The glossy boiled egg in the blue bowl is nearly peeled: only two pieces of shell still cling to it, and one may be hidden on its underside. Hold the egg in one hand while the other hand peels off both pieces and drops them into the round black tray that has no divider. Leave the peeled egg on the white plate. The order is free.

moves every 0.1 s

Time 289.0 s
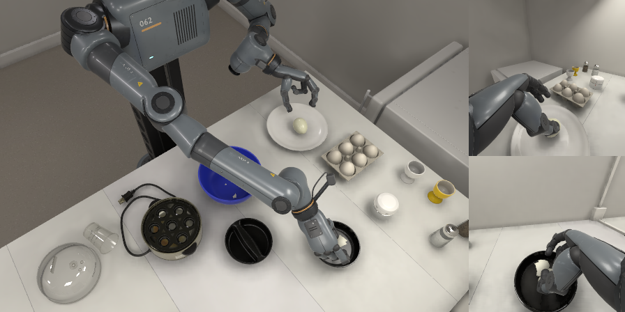C555 R569715327558582500509493401017t517523607i526569609m506544575r487541566e462653388 L553695431524578442403517483054t517489624i527418625m506419624r487460567e528693538

Ri500498501
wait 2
Ri500498501
hold
Ri500498501
Ri500498501
hold
Ri500498501
hold
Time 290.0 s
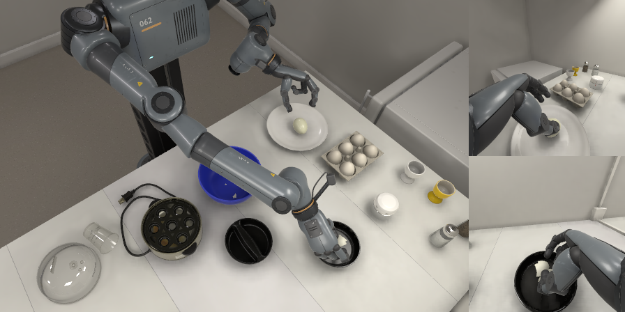C555 R569715327558582500509493401015t517522608i525564612m506544575r487541566e462653388 L553695431524578442403517483054t517489624i527418625m506419624r487460567e528693538

Ri500498501
hold
Ri500498501
hold
Ri500498501
hold
Ri500498501
Ri500498500
Ri500498500
Ri500498500
Ri500498500
Ri500498500
Ri500498500
Ri500498500
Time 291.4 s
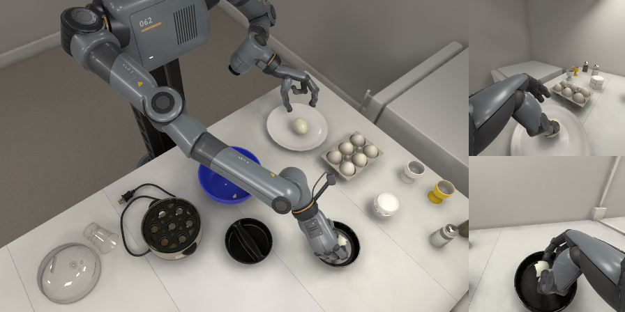C555 R569715327558582500509493401012t517522608i525557614m506544575r487541566e462653388 L553695431524578442403517483054t517489624i527418625m506419624r487460567e528693538

Ri500498500
Ri500498500
Ri500498500
Rt500501500
Ri500498500
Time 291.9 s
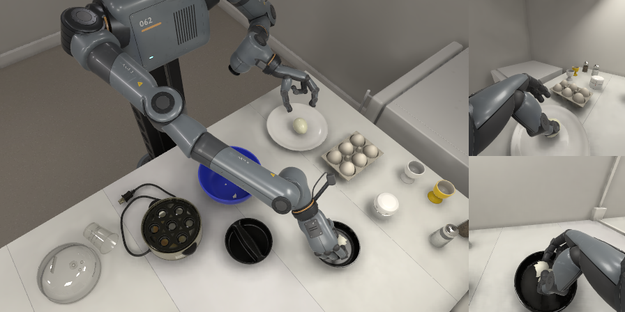C555 R569715327558582500509493401011t517522609i525555614m506544575r487541566e462653388 L553695431524578442403517483054t517489624i527418625m506419624r487460567e528693538

hold
Ri500498500
Ri500498500
hold
hold
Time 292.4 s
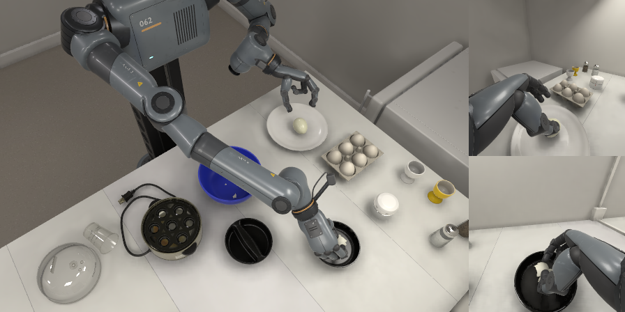C555 R569715327558582500509493401010t517523609i524554615m506544575r487541566e462653388 L553695431524578442403517483054t517489624i527418625m506419624r487460567e528693538

Ri500498500
hold
hold
Ri500498500
hold
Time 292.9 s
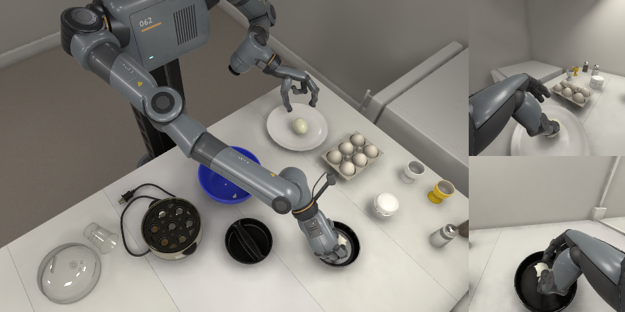C555 R569715327558582500509493401009t517523609i524553616m506544575r487541566e462653388 L553695431524578442403517483054t517489624i527418625m506419624r487460567e528693538

Ri500499500
Rt500499500i500501500
Ri500502500
Rt500497500i500503500
Rt500494500i501508497
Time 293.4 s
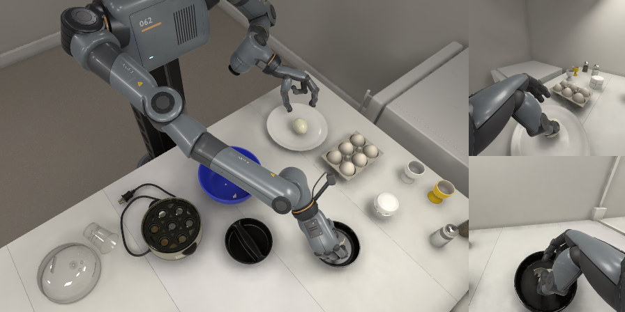C555 R569715327558582500509493401013t517521608i524555616m506544575r487541566e462653388 L553695431524578442403517483054t517489624i527418625m506419624r487460567e528693538

Rt501490503i502516495
Rt500489507i502520497
Rt500494504i501513496
Rt500499500
Rt500503496i500500498
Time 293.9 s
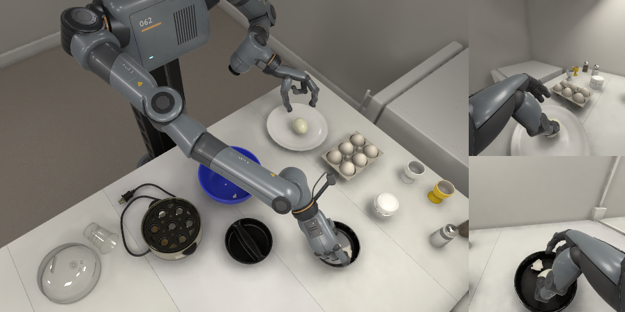C555 R569715327558582500509493401031t517511612i526574609m506544575r487541566e462653388 L553695431524578442403517483054t517489624i527418625m506419624r487460567e528693538

Rt500504495
Rt500504496
Rt500504498
Rt500504499
Rt500504499
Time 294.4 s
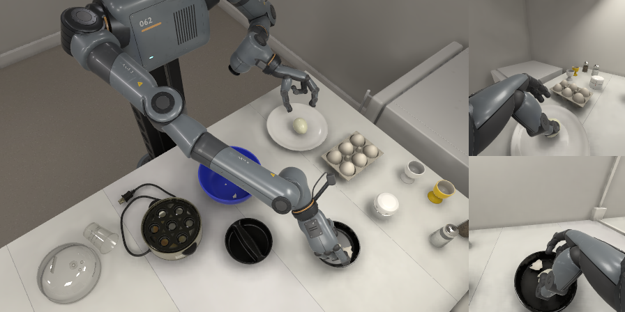C555 R569715327558582500509493401026t517516608i526573609m506544575r487541566e462653388 L553695431524578442403517483054t517489624i527418625m506419624r487460567e528693538

hold
hold
Rt500501500
hold
hold
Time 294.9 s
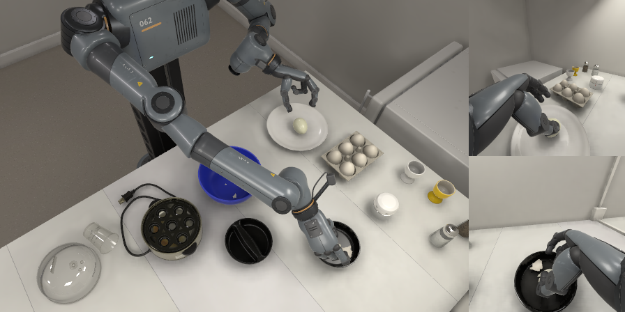C555 R569715327558582500509493401023t517520607i526573609m506544575r487541566e462653388 L553695431524578442403517483054t517489624i527418625m506419624r487460567e528693538

hold
hold
hold
hold
hold
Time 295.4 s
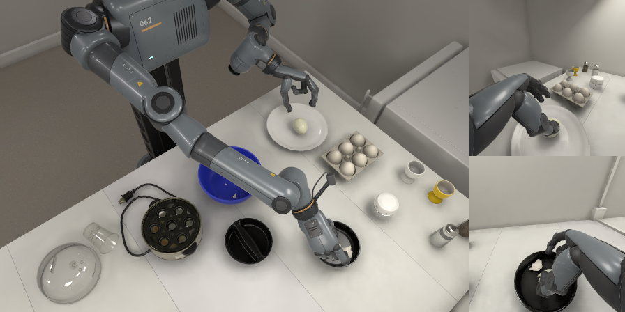C555 R569715327558582500509493401023t517520607i526573609m506544575r487541566e462653388 L553695431524578442403517483054t517489624i527418625m506419624r487460567e528693538

hold
hold
hold
hold
hold
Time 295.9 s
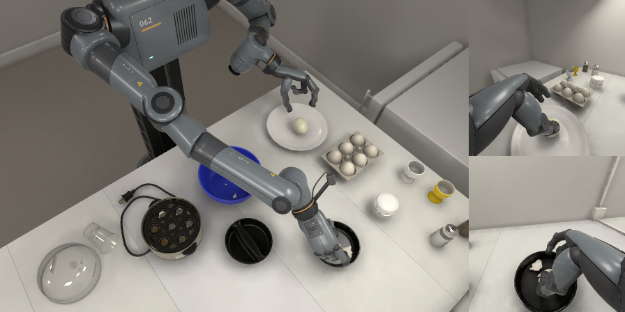C555 R569715327558582500509493401023t517520607i526573609m506544575r487541566e462653388 L553695431524578442403517483054t517489624i527418625m506419624r487460567e528693538

hold
hold
hold
R500491500
R499480500
R495470500
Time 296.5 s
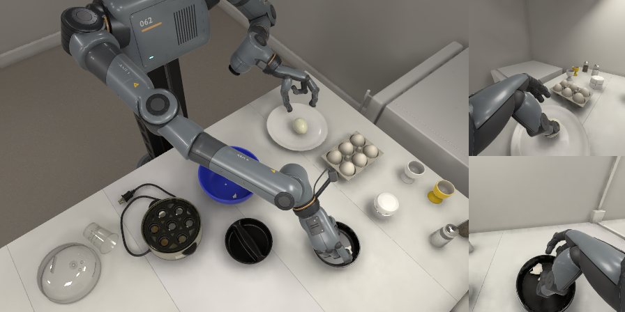C555 R569709327558581499509493401023t517520607i526573609m506544575r487541566e459651385 L553695431524578442403517483054t517489624i527418625m506419624r487460567e528693538

R489464500
R480463500e465489469
R473464501e461490470
R469466501e460489474
R469467501e462490480
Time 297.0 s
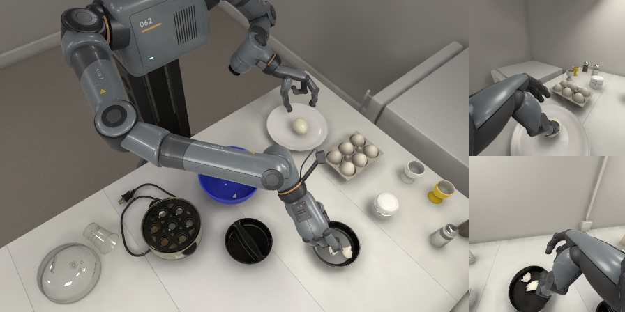C555 R557690327558581499509492401023t517520607i526573609m506544575r487541566e441645370 L553695431524578442403517483054t517489624i527418625m506419624r487460567e528693538

R470471501e466489484 Le498500499
R473474500e472490488
R478479500e476491491
R484483500 Le500501499
R491491500
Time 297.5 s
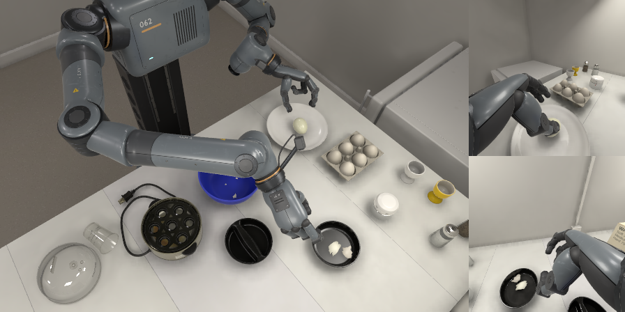C555 R545679327558581499509492401023t517520607i526573609m506544575r487541566e426640364 L553695431524578442403517483054t517489624i527418625m506419624r487460567e528694538

hold
hold
hold
hold
hold
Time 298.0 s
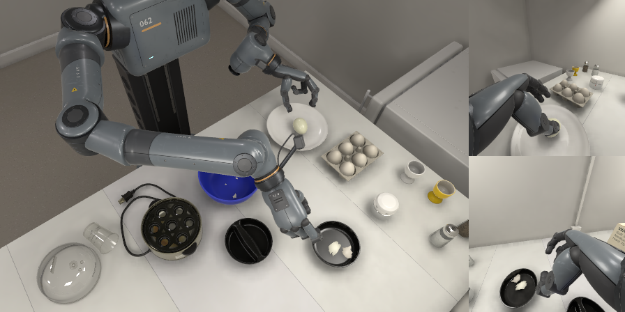C555 R545678327558581499509492401023t517520607i526573609m506544575r487541566e425639363 L553695431524578442403517483054t517489624i527418625m506419624r487460567e527693538

hold
hold
hold
hold
hold
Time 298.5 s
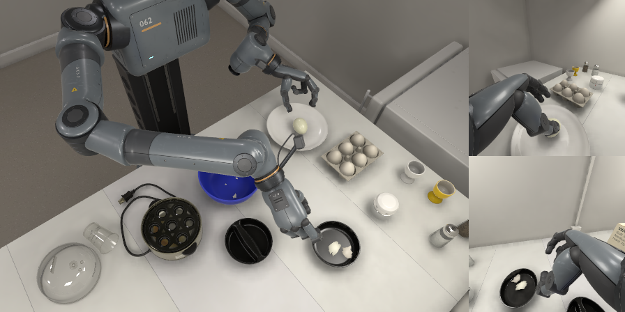C555 R545678327558581499509492401023t517520607i526573609m506544575r487541566e425639363 L553695431524578442403517483054t517489624i527418625m506419624r487460567e528693538

done
